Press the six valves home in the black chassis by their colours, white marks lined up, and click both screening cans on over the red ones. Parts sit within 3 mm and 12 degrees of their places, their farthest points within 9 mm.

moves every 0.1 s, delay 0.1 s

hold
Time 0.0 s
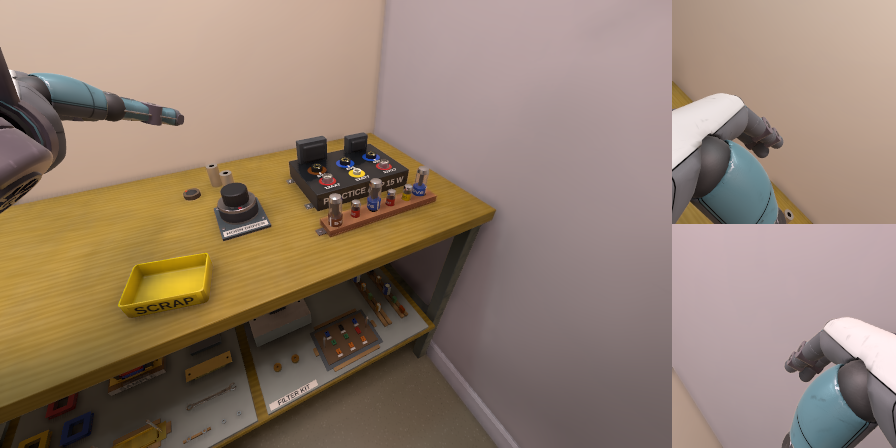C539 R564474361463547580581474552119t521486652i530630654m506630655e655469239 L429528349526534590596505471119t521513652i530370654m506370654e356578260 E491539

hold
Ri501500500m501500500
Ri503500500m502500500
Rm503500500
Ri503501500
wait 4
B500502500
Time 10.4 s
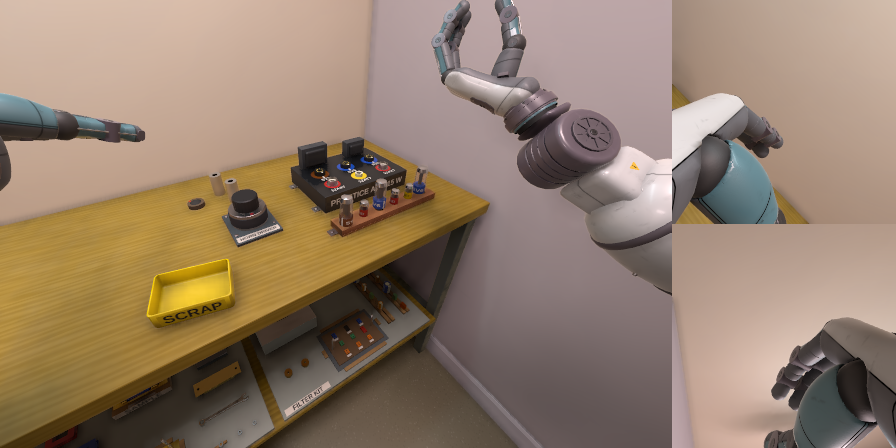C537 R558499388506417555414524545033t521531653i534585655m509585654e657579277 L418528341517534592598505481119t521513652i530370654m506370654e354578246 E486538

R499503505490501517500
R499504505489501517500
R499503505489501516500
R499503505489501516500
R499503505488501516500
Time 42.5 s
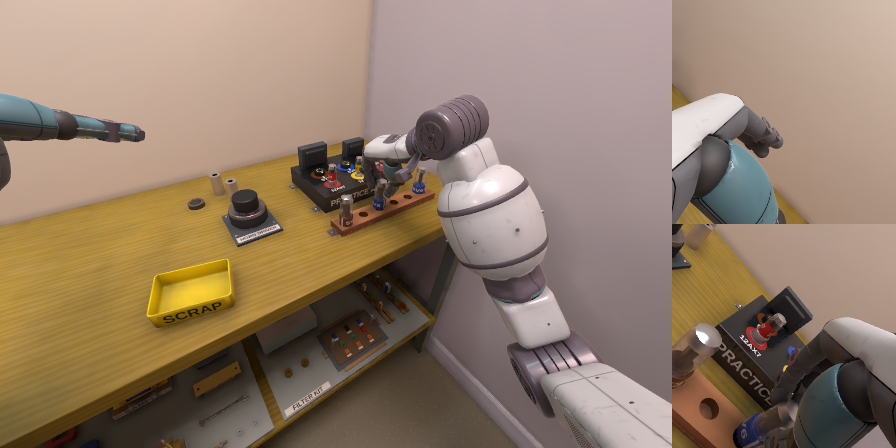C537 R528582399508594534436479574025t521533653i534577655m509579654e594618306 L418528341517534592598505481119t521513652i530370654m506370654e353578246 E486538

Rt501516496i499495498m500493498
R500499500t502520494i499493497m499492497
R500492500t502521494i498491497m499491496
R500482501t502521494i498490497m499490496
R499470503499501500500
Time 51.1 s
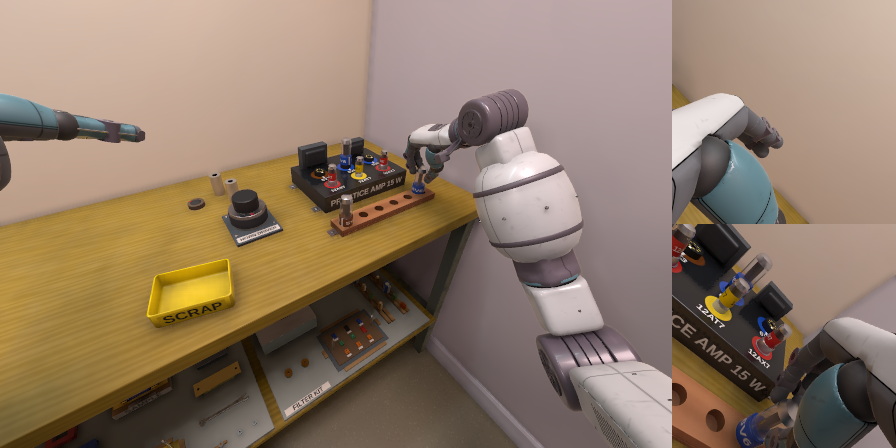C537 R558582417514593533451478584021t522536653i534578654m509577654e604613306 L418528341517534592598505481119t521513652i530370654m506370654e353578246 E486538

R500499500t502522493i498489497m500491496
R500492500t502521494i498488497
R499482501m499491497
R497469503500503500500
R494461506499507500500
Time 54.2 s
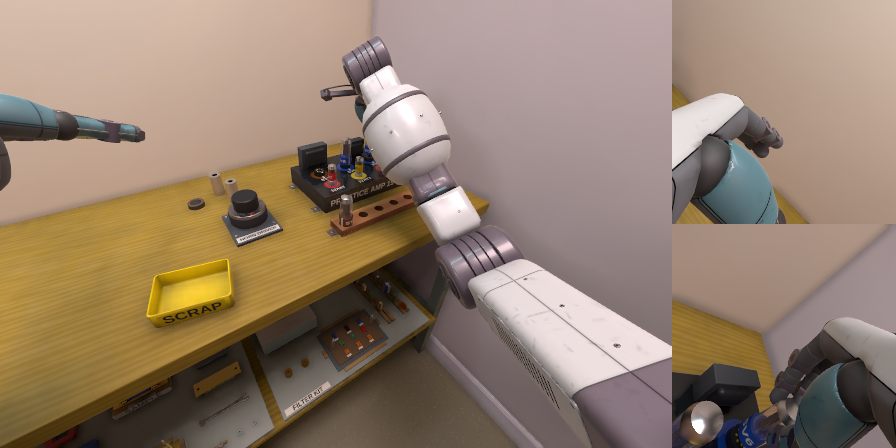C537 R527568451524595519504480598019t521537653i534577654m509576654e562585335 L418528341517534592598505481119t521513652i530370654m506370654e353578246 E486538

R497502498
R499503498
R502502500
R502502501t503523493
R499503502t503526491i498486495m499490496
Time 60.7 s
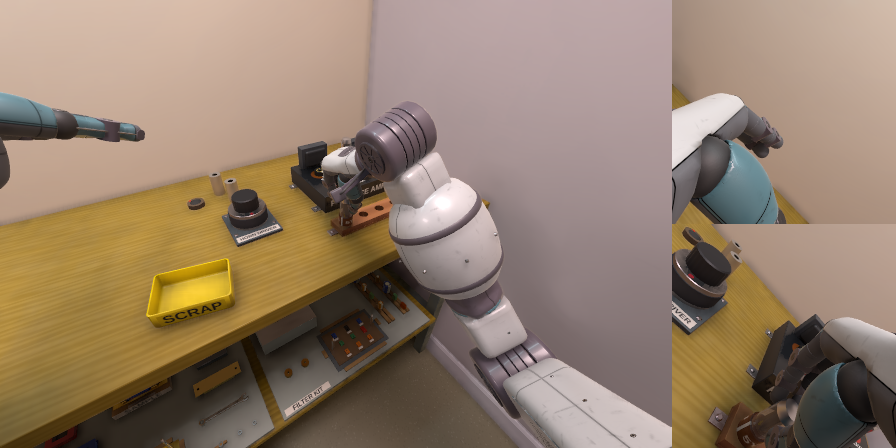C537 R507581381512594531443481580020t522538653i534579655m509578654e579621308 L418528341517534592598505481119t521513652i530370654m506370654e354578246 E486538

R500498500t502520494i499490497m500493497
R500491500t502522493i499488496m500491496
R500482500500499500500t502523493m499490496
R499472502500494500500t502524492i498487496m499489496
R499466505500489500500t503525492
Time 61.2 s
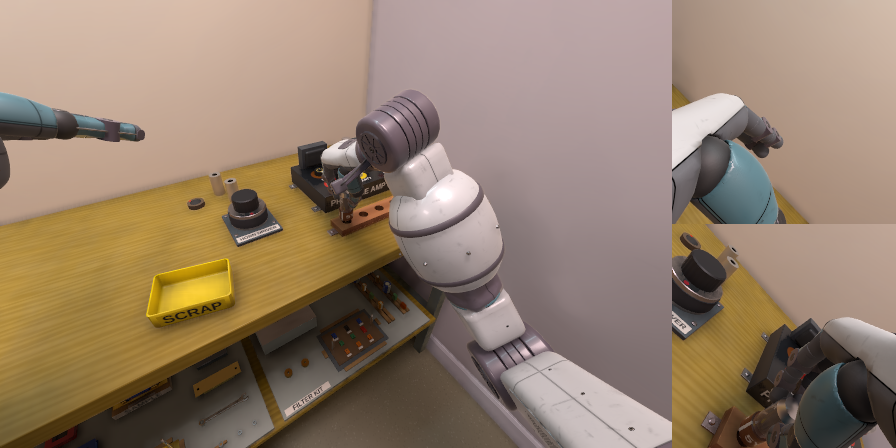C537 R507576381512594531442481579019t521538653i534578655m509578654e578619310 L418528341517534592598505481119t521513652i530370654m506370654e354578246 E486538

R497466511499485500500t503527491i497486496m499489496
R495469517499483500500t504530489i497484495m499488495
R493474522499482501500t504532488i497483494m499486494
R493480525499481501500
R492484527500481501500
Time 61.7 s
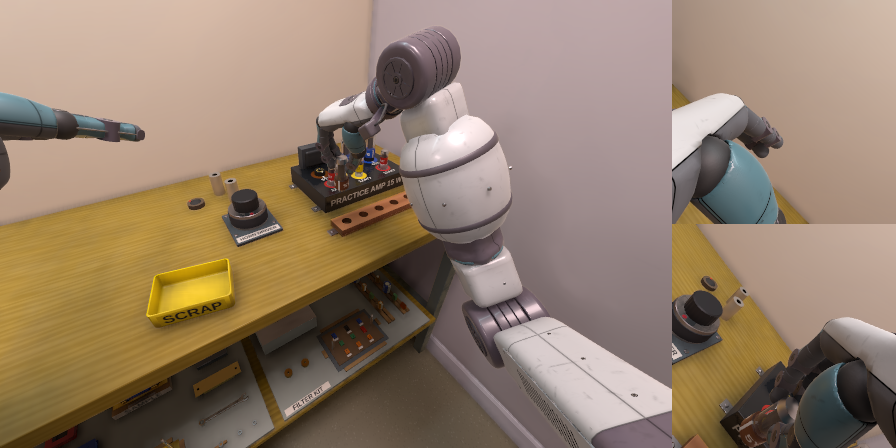C537 R504561389503595532422482560018t521539653i534578655m508577654e576607321 L418528341517534592598505481119t521513652i530370654m506370654e354578246 E486538

R492487528500482501500
R491490529500482501500
R491493530499482500500
R490496530499482500500
R490498531500482501500
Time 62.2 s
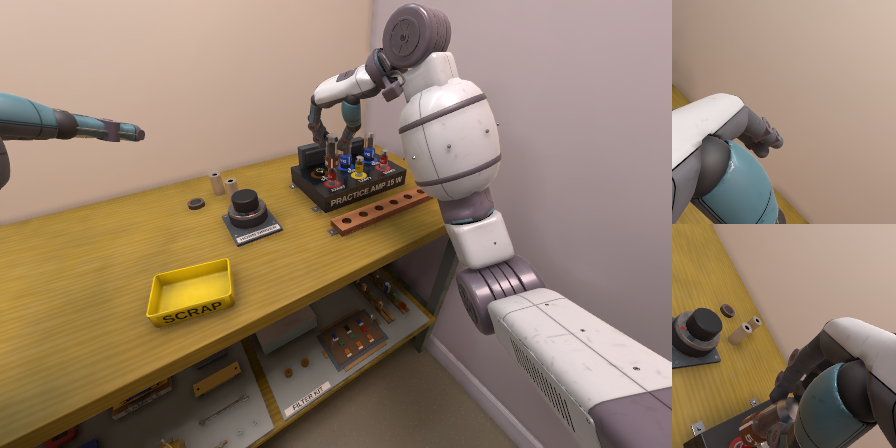C537 R499555404492595529406483531018t521539653i534578655m508577654e572596329 L418528341517534592598505481119t521513652i530370654m506370654e354578246 E486538

R490501531500482501500
R490503531500483500500
R490506532500483500500
R490510531500482500500
R491516528500483500500
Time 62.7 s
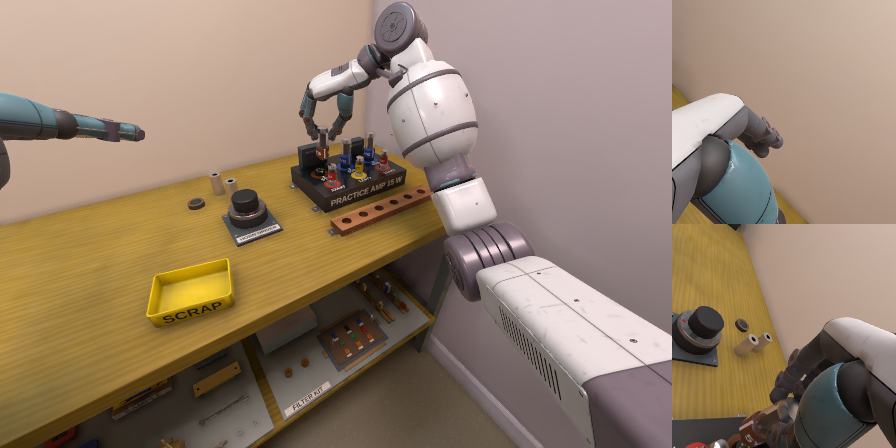C537 R493557422481596523402482495018t521539653i534578655m508577654e564580337 L418528341517534592598505481119t521513652i530370654m506370654e354578246 E486538

R492521523500485500500
R496521514500490500500
R498517505501495500500
R500510500501498500500
hold
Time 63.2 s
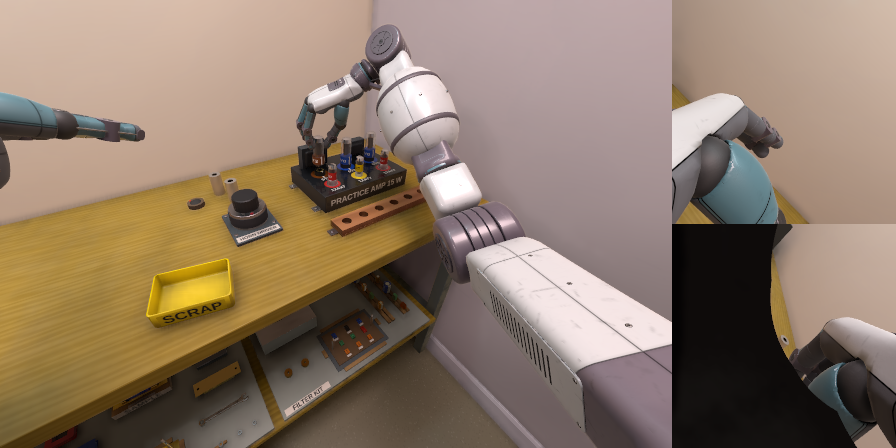C537 R490566428478596519404482479018t521539653i534578655m508577654e560575339 L418528341517534592598505481119t521513652i530370654m506370654e354578246 E486538

hold
hold
hold
Re510496501
Ri497482494m500488495e521490502
R501499500e527486502
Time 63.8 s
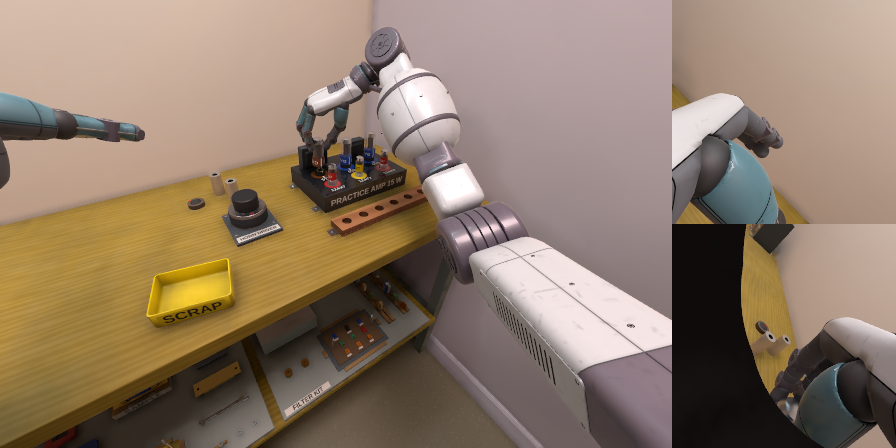C537 R490566428478596519404482479018t521539653i534578655m508577654e564574339 L418528341517534592598504481119t521513652i530370654m506370654e354578246 E486538

Re527485502
Re527484502
Re526482502
Re524481501
Re523480501
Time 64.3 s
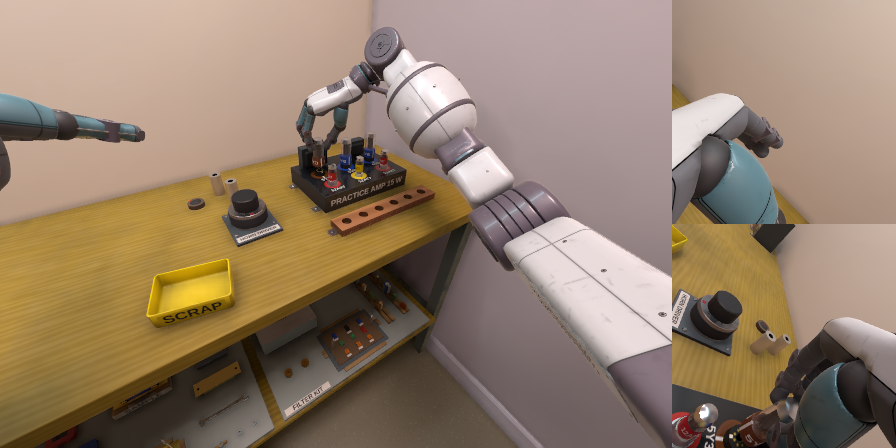C537 R490567428478596520404482479018t521539653i533578655m509577654e575567340 L418528341517534592598505481119t521513652i530370654m506370654e354578246 E486538

R500499500e520479501
Re520478500
Re518476500
Re517477499
Re515476499
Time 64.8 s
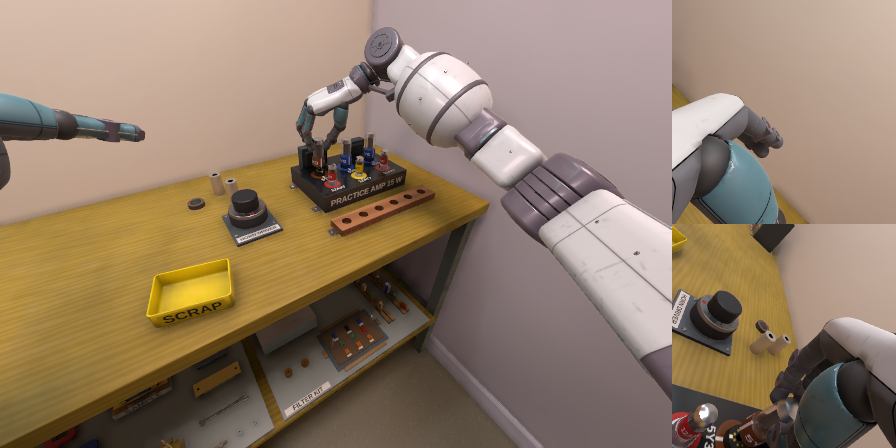C537 R490566428478596519404482479018t521539653i533578655m509577654e585555340 L418528341517534592598505481119t521513652i530370654m506370654e354578246 E486538

Re514475499
Re511476499
Re508481499
hold
hold
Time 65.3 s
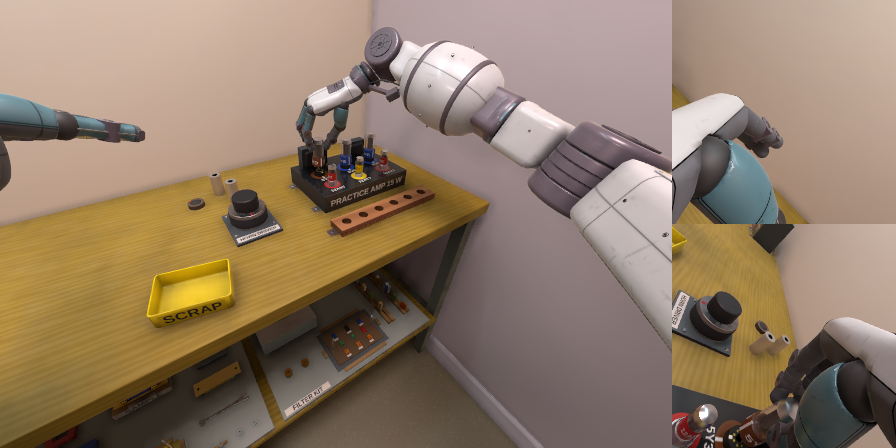C537 R490566428478596519404482479018t521539653i533578655m509577654e591543340 L418528341517534592598505481119t521513652i530370654m506370654e353578246 E486538

hold
hold
R501502500499498499500
R502503501498496498500
R500504501498497498500
R498504501
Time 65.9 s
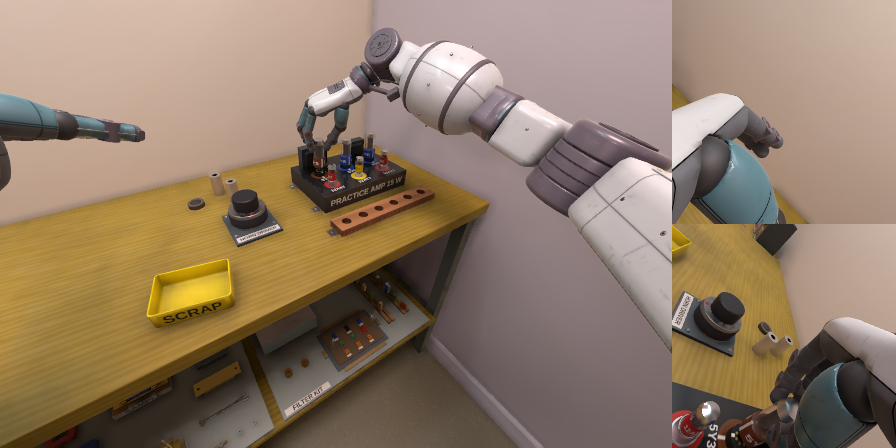C537 R491567428478596517404483477018t521539653i533578655m509577654e588543341 L418528341517534592598505481119t521513652i530370654m506370654e353578246 E486538

R500503499
R503501498
R503501500
R500501502
R498502501
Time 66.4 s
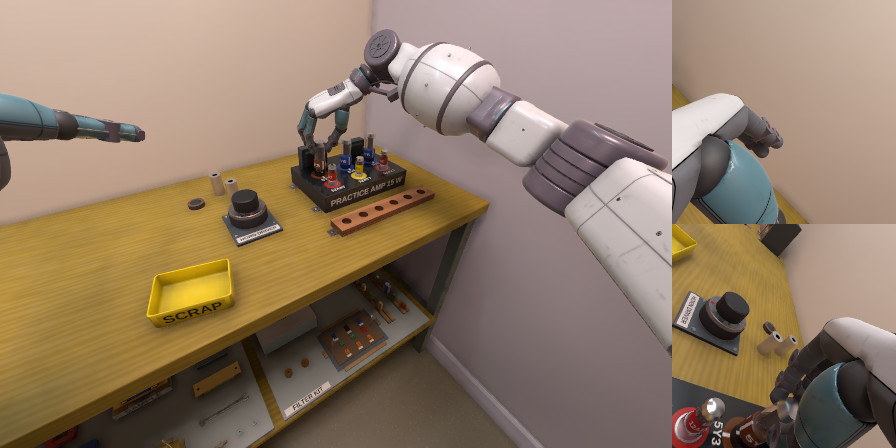C537 R491568428479596517404483476018t521539653i533578655m509577654e589543341 L418528341517534592598505481119t521513652i530370654m506370654e353578246 E486538

R498502498
R500503499e502498500
R501504500
R501507501
R500511501
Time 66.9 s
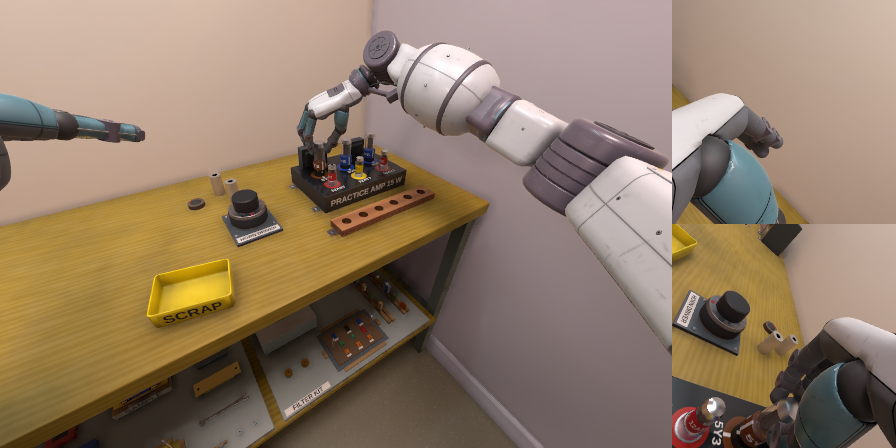C537 R491569428479596516404483476018t521539653i533578655m509577654e589543341 L418528341517534592598505481119t521513652i530370654m506370654e353578246 E486538

R500513501
R500516501
R500516501
Ri498483494m499486494
hold
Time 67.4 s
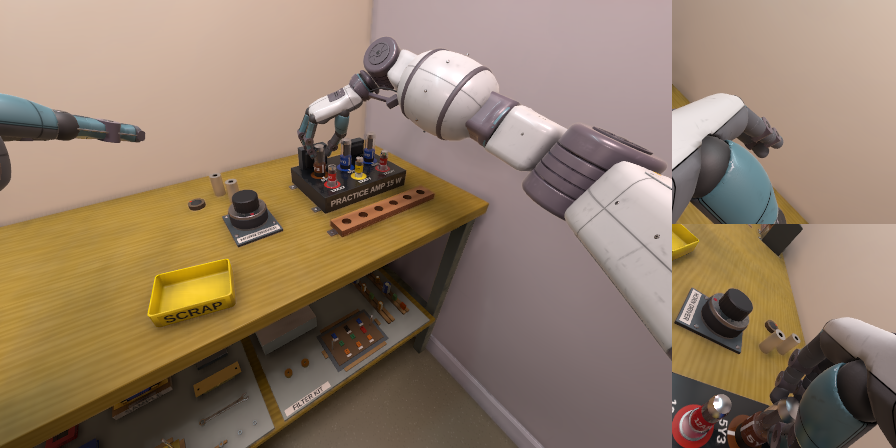C537 R491571428478596517404483476018t520539653i533578655m509577654e589545341 L418528341517534592598505481119t521513652i530370654m506370654e353578246 E486538

hold
R499507502t503524492i498487496m500490496
R499502502t501508498i499496499m500496499
Rt500499500i500501500m501500500
R500502501m500501500
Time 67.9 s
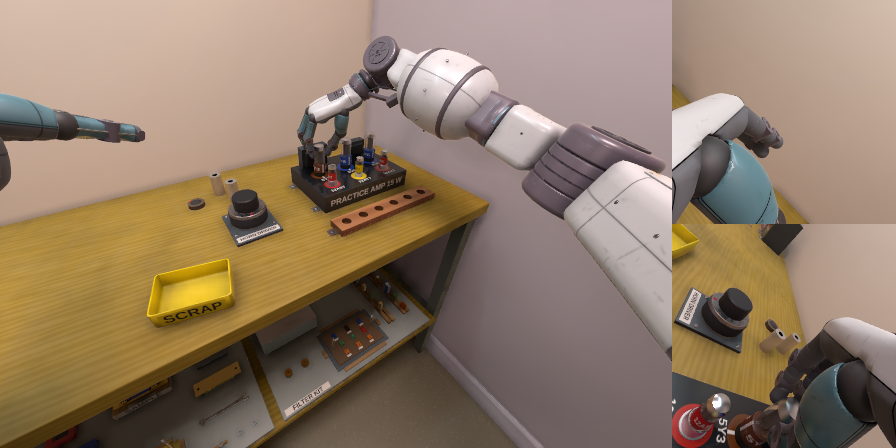C537 R491571428479596516404483476020t520538653i534579655m508578654e589544341 L418528341517534592598505481119t521513652i530370654m506370654e354578246 E486538

Ri500501500
R500500501t500500499m500501500
R500492501t500498500i500503500m500503500
R499483500i499502500m500502500
R498476499500501500500t500494500i499505499m500505499e499485501
R494477497500503500500t501492500i500507499m500508500
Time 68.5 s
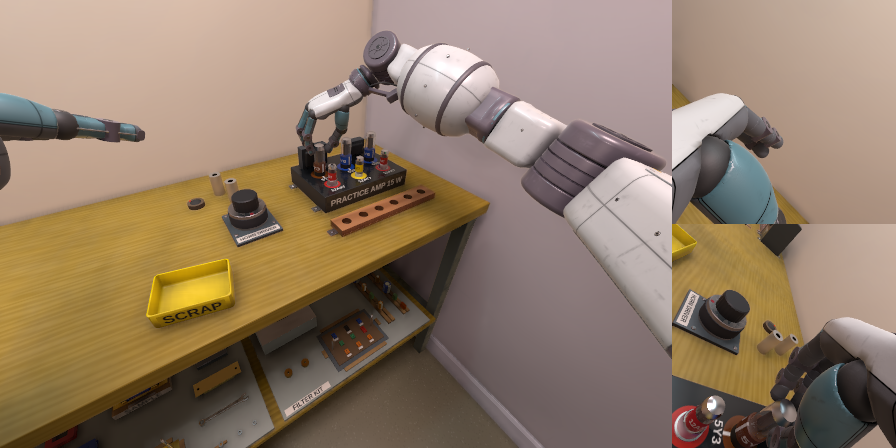C537 R491568428479596516404483476026t520536653i534583655m508581654e588543341 L418528341517534592598505481119t521513652i530370654m506370654e353578246 E486538

R481481494501506501500t501492500i500506500
R467488490501510501500m501504501
R455494487502514501500e500493500
R449498485502517501500e498493500
R447503483502518502500e495492501
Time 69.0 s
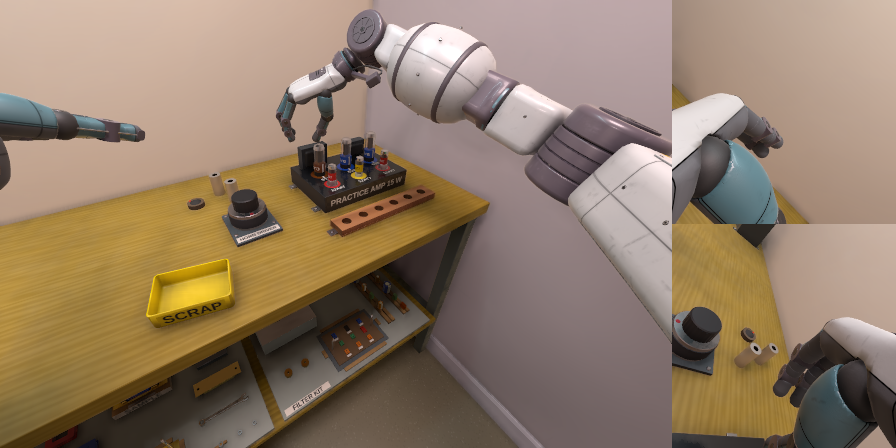C537 R476560424482596521402483493042t521527653i533589655m509589654e587536341 L418528341517534592598505481119t521513652i530370654m506370654e354578246 E486538

R447506484503518503500e491491502
R448510484503519503500e487490503
R449514484503519502500e481490504
R450520485503518502500e475492505
R452523486503517502500e470496505
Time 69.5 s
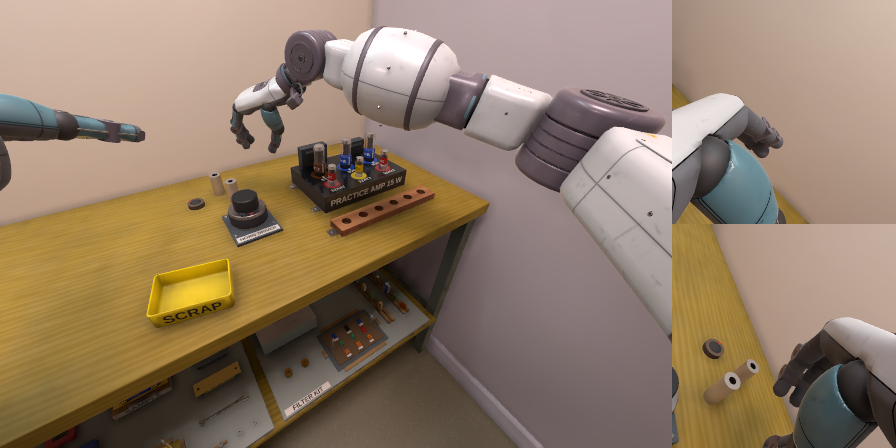C537 R449564416488595530405480526042t521527653i533589655m509589654e578531343 L418528341517534592598505481119t521513652i530370654m506370654e353578246 E486538

R459526488502515502500e472502504
R468525490502513502500
R479523493502509501500
R486517496501506501500
R494510498
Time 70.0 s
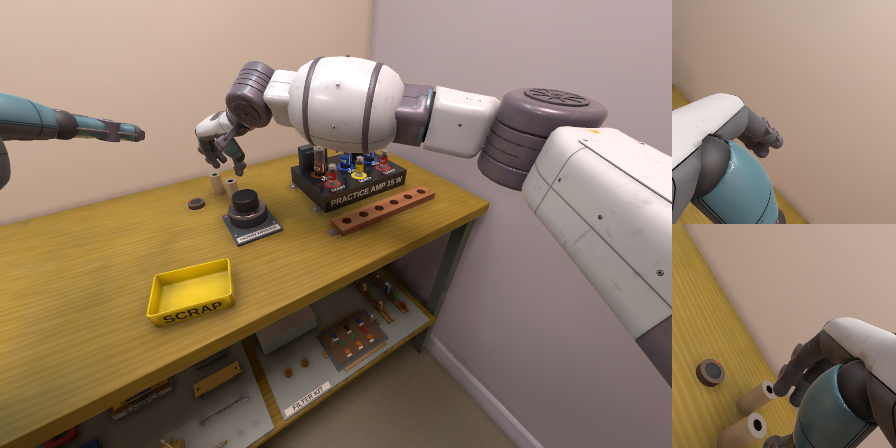C537 R433575411493594535414477545042t521527653i533589655m509589654e568533345 L418528341517534592598505481119t521513652i530370654m506370654e354578246 E486538

R498504499
hold
hold
R499501502500508500500
R499502503500516500500
